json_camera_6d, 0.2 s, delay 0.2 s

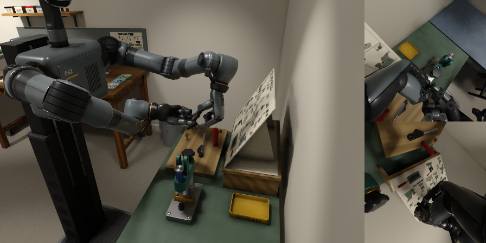R 39 5 959, 80 25 -55, 59 -14 79, 2, tips 16 33 123, 25 59 125, 6 44 65, -13 42 58. L 54 6 955, -73 56 39, -52 -83 20, 4, tips 16 -31 123, 24 -58 125, 6 -45 64, -14 -43 56. Base. Camera 742, -4 -87 -48
{"right": {"position": [0.039, 0.005, 0.959], "rotation": [-0.122, 0.958, 0.259, 0.593, -0.139, 0.793], "gripper": 0.002, "thumb": [0.016, 0.033, 0.123], "index": [0.025, 0.059, 0.125], "middle": [0.006, 0.044, 0.065], "ring": [-0.013, 0.042, 0.058]}, "left": {"position": [0.054, 0.006, 0.955], "rotation": [-0.431, 0.059, -0.900, -0.525, -0.828, 0.197], "gripper": 0.004, "thumb": [0.016, -0.031, 0.123], "index": [0.024, -0.058, 0.125], "middle": [0.006, -0.045, 0.064], "ring": [-0.014, -0.043, 0.056]}, "base": [0.000, 0.000, 0.000]}

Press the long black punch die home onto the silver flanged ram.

{"right": {"position": [0.038, 0.004, 0.959], "rotation": [-0.122, 0.958, 0.258, 0.593, -0.138, 0.793], "gripper": 0.000, "thumb": [0.020, 0.056, 0.113], "index": [0.023, 0.034, 0.112], "middle": [0.006, 0.045, 0.063], "ring": [-0.013, 0.042, 0.057]}, "left": {"position": [0.055, 0.006, 0.955], "rotation": [-0.431, 0.060, -0.900, -0.525, -0.828, 0.197], "gripper": 0.008, "thumb": [0.016, -0.028, 0.124], "index": [0.025, -0.061, 0.125], "middle": [0.006, -0.044, 0.064], "ring": [-0.013, -0.043, 0.056]}, "base": [0.000, 0.000, 0.000]}
